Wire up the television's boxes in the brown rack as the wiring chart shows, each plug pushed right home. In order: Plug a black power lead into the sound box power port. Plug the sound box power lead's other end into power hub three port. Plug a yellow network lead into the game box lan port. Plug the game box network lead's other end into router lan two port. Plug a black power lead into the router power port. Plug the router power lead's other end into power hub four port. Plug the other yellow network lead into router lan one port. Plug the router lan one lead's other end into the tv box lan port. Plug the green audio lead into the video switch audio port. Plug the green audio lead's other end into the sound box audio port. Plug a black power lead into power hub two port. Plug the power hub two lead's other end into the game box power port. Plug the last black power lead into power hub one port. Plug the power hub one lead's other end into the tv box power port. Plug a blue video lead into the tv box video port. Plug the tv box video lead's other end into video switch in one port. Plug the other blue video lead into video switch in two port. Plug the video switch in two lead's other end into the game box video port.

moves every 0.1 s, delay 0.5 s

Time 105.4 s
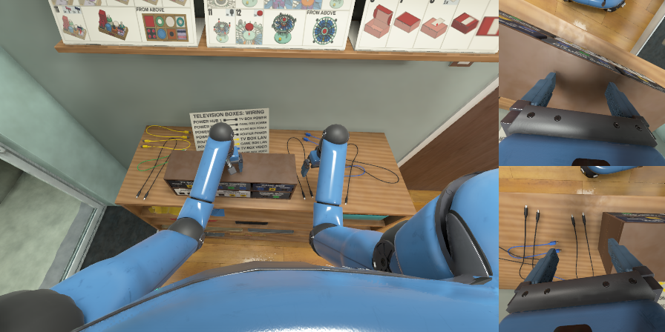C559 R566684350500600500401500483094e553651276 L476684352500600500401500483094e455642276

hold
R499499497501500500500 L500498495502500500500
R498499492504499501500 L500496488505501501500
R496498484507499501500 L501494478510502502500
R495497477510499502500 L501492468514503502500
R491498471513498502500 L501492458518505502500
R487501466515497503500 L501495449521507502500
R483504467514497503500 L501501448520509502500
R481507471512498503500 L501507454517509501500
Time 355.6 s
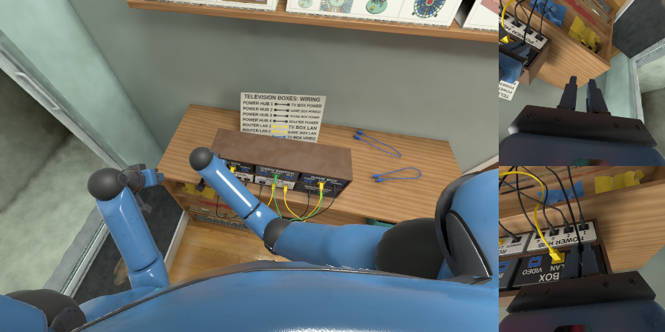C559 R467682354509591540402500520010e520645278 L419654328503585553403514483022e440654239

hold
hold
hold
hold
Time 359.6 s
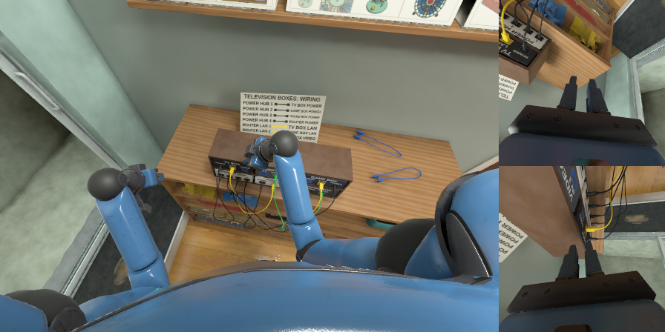C559 R495655347457583535475526407017e543653266 L419655328503585553403514483022e440654238

B502477489
B502469485
B502462482
B502456479
B502451477
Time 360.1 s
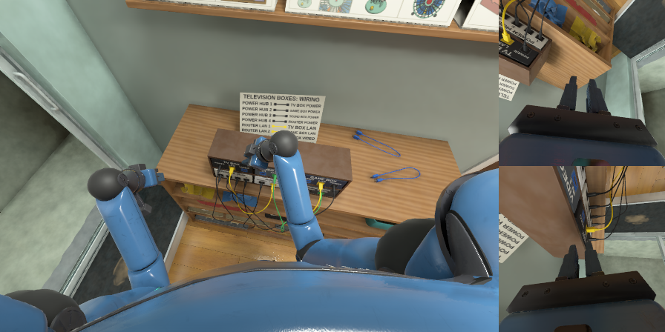C559 R496655347457583535475526407017e546653266 L420655328504585553403515483022e443654239

B502447475
B502443473
B502439471
B502437470
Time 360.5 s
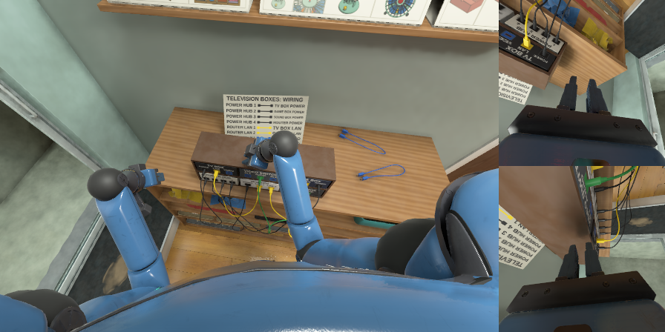C559 R495655347457583535475526407017e546653266 L420655328503585553403515483022e443654240

B503436469
B503436469
B502437470
B502440472
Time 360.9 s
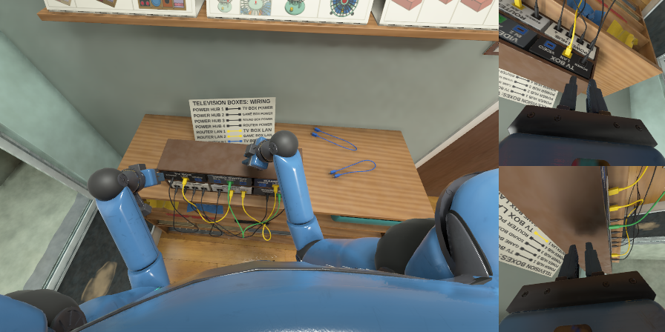C559 R495655347457583535475526407017e548653266 L420655328503585553403515483022e444654240

B502443473
B502447474
B502452477
B503457480
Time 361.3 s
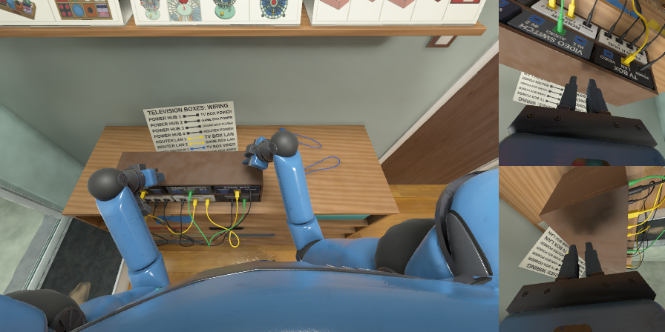C559 R495655347457583535475526407017e547653266 L419655328503585553403514483022e443654240

B502463482
B501471485
B501478489
B501486493
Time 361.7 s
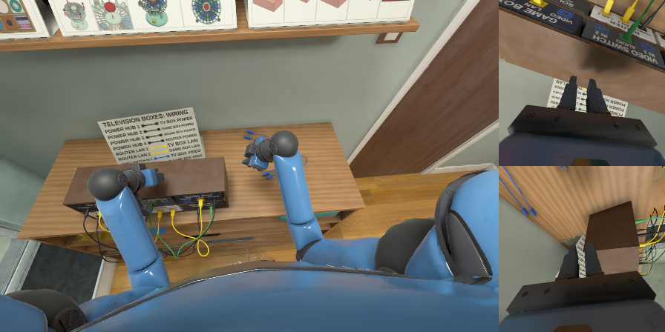C559 R495655347457583535475526407017e545653266 L419654328503585553403514483022e442654239

B501494497
hold
hold
L499500500
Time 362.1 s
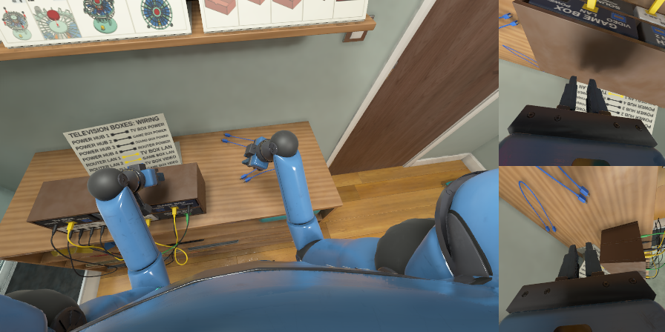C559 R495655347457583535475526407017e543653266 L419654328503585553402514483022e440654239

hold
hold
R498509503498495498500
R494519506496489495500
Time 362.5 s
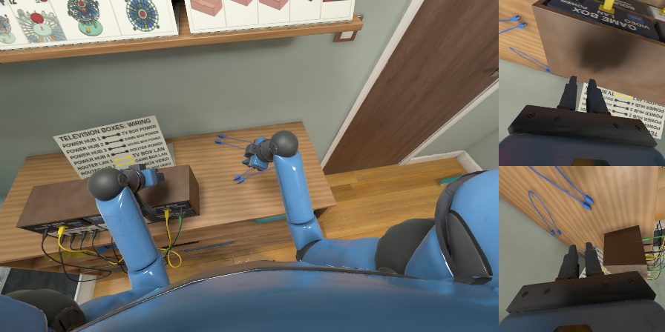C559 R495655347457583535475526407017e543653266 L419655328503585553403514483022e440654238

R492528508495484494500
R491534508493480493500
R491538507491476493500
R491538505491473495500
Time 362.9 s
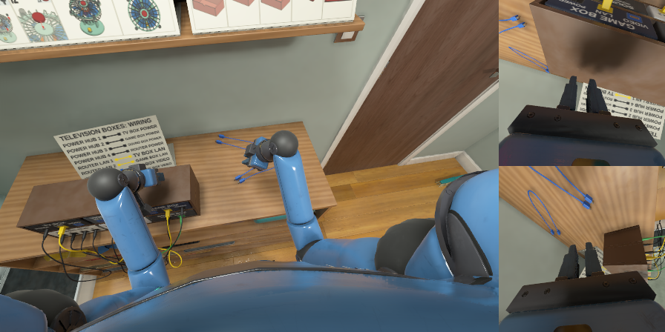C559 R495655347457584534476526406017e542653267 L419654328503585553403514483022e440654239

R493537503491473497500
R495535501491474498500
R496532499492477500500
R497529498494480501500
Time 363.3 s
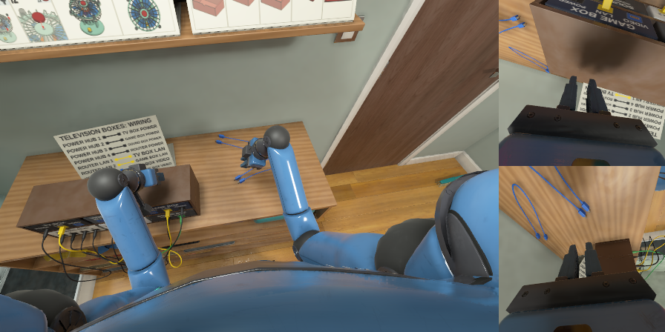C559 R492669351459590514504517402017e540650276 L420655328503585553403514483022e440654239

R499526498497485501500
R500521498500490500500
R501512498501495500500
hold
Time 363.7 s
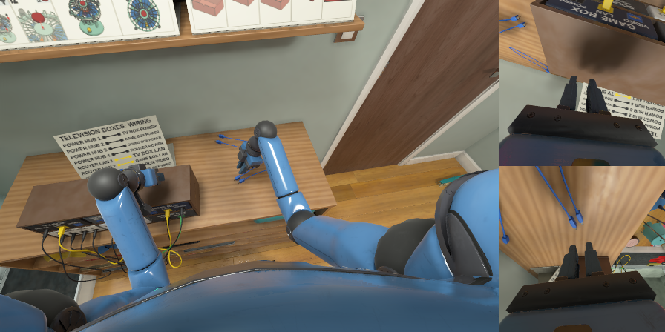C559 R488685352463592485544503410017e536645287 L419655328503585553403514483022e440654239

hold
hold
hold
hold
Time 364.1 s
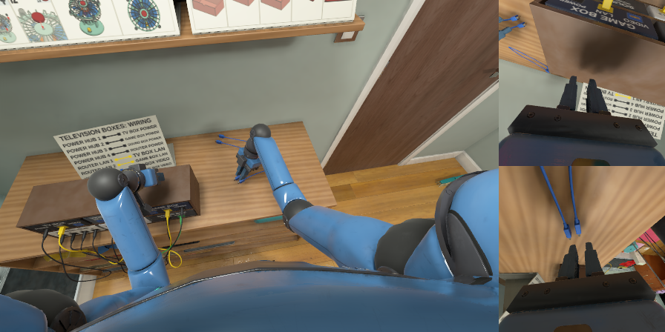C559 R488696351466590474561500421017e534643291 L419655328503585553403514483022e440654238

R499500500
hold
hold
R500499501
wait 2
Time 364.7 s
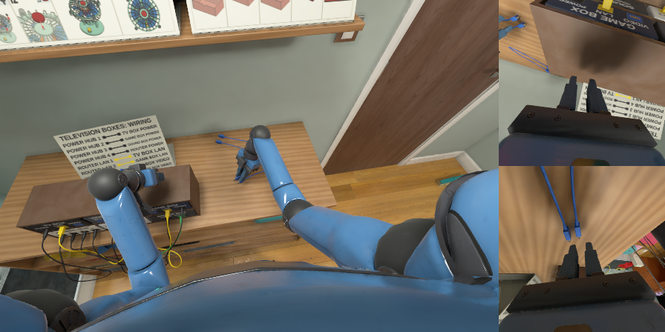C559 R488696351466591474561500421017e535644291 L419655328503585553403514483022e440654239

R490512494500505499500
R482523490499509499500
R485524491499507500500
R492519495500503500500
R496514497
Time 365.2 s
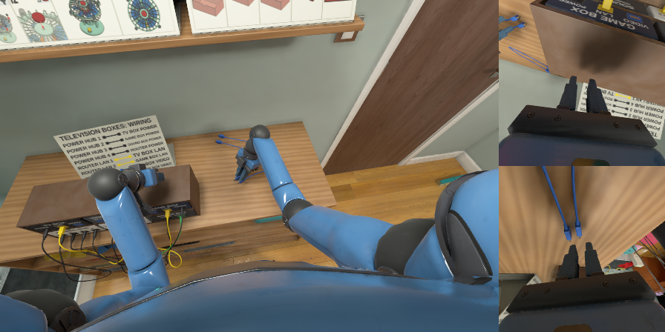C559 R488696351466591474561500421017e534643291 L419655328503585553403514483022e440654239

R500508499
R503504502
R505501504
R506499504
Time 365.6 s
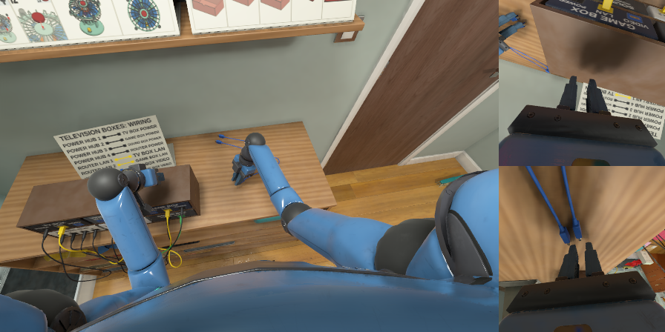C559 R482705348465591476554499416017e533644288 L420655328503585553403514483022e440654239

R507500504
R507500504
R506500503
R504500502
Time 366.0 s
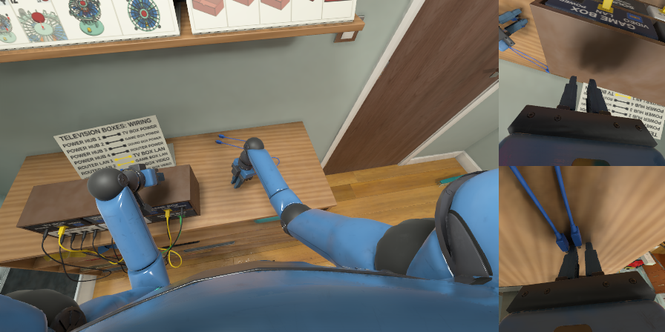C559 R482708348465591477554499416017e533644289 L419655328503585553403514483022e440654239

R502500501
hold
R500500500500500500483
hold
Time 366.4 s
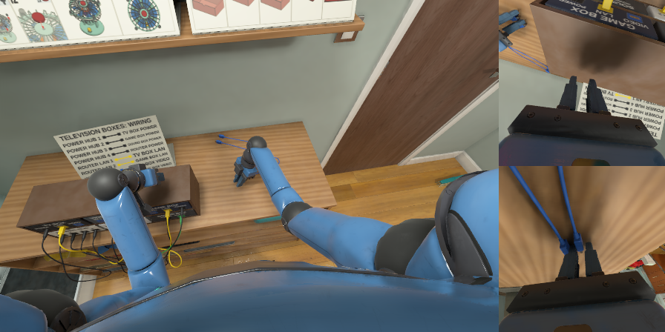C559 R485708350465591477554499416017e534644290 L419655328503585553403514483022e440654239

hold
hold
hold
hold
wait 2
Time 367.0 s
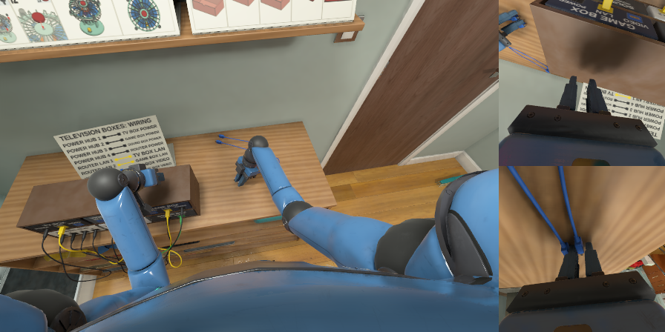C559 R486708350465591477554499416017e534644290 L419655328503585553403514483022e440654239

R500495501 L510500506500498498511
R500491501 L521500512501495495500
R500487501 L532501517502493493500
R500484501500501500500 L541502521502491491500
R499482502498505501500 L549504523502489489500
R497482503495510502500 L552507524503487488500
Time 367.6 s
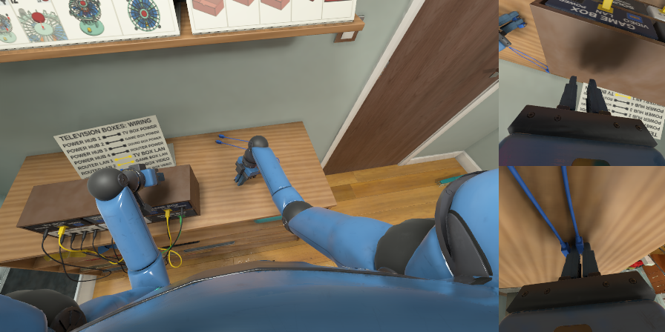C559 R486708350465591477554499416010e534644290 L420655328503585553403515482022e440654239

R496483505492516504500 L551512523504485488500
R495484507490521505500 L548515521505483489500
R495486508488524505500 L542517518506485491500
R495487509486525506500 L536518515507487493500
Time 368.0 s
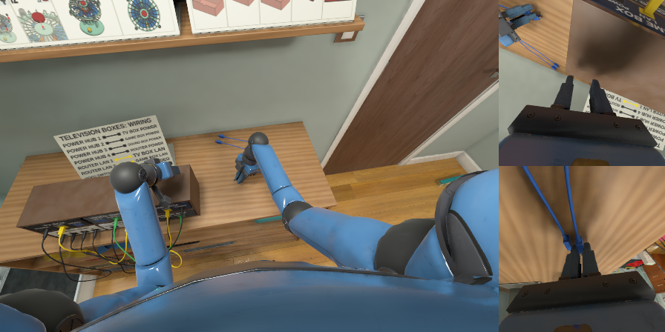C559 R486702351464591477552499415010e535644290 L435655337507583555408526471033e442654241

R496489510485525506500 L531518512508489494500
R496490510484524506500 L528517509508491494500
R497490511483524506500 L526516507508492495500
R497489511483524506500 L525515506508494495500
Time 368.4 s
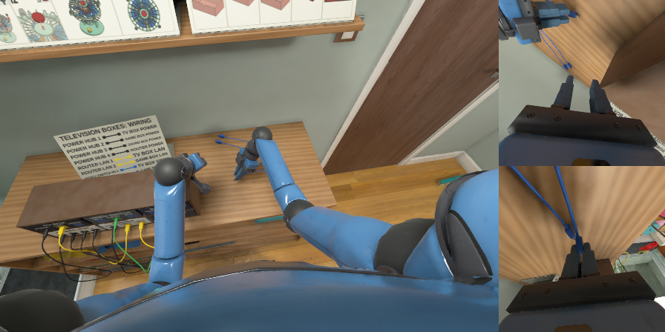C559 R484695353453585477528490405010e536644291 L457661347506579562422543453033e444654241

R499490512483523506500 L524514504508496495500
R500490512483521507500 L524514501508498496500
R500490511484519506500 L523512499507499496500
R500491509486516505500 L520509499506500496500
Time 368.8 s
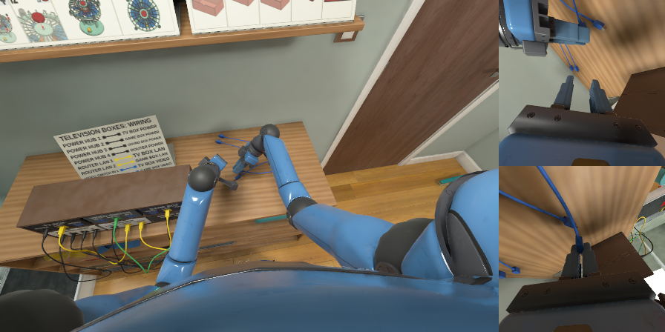C559 R482690358437575479494468406010e538643293 L470669352502571570435554447033e445654239

R501493508489512504500 L516507499505500497500
R501495506492508503500 L512505498503501498500
R500497503496504502500 L506503498
hold
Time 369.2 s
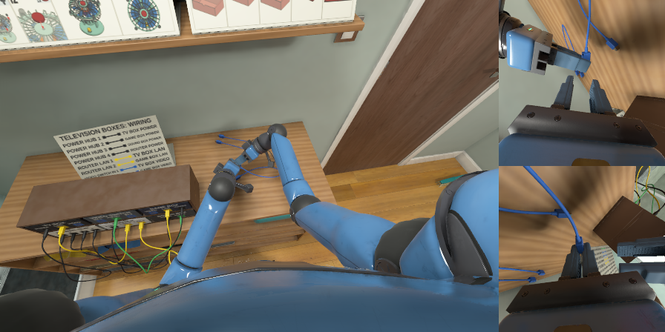C559 R482686363424563484469443424010e541642294 L481675353502562578442564451033e445654236

hold
R500500500500500500500 L500499500
hold
hold
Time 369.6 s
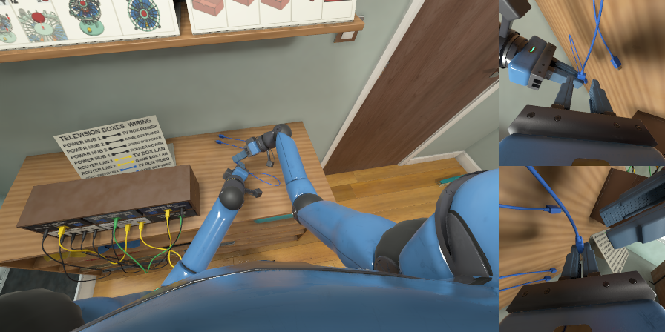C559 R482683366419557487461431440010e542642295 L488678353505557582444570455033e445654236

hold
hold
L499500501
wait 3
L501506509501499500500
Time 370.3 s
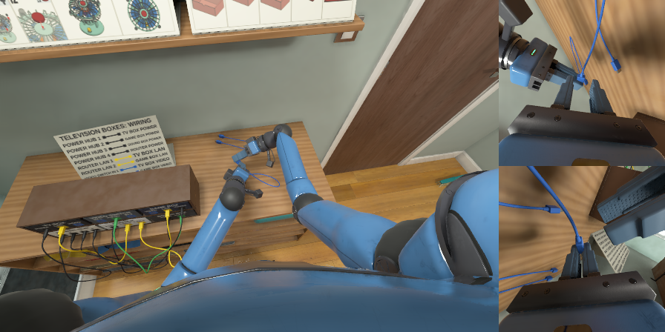C559 R482683366419557488461430440010e542642295 L488678353505557582444570455033e445654236

L502512519502499500500
L502513521
L501512517
L500510513
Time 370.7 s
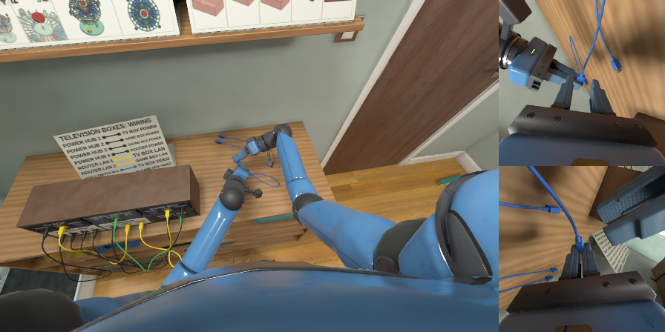C559 R482683366419557488461430440010e542642295 L488678353505557582444570455033e445654236

L499510512498500500467
L499509511
hold
L498505509498499500500
